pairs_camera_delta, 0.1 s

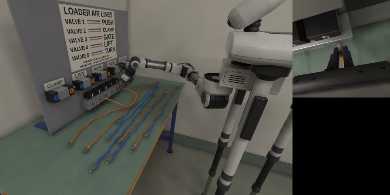R -180 -78 1137, -48 69 54, 39 -39 84, 13. Base. Camera 503, 2 -90 -44

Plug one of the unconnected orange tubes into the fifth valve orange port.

position x=-8 y=+0 z=+4 rotation rx=+0.2 ry=+0.0 rz=+0.3 grip=-13 | base forward=+0 left=+0 turn_left=+0.0
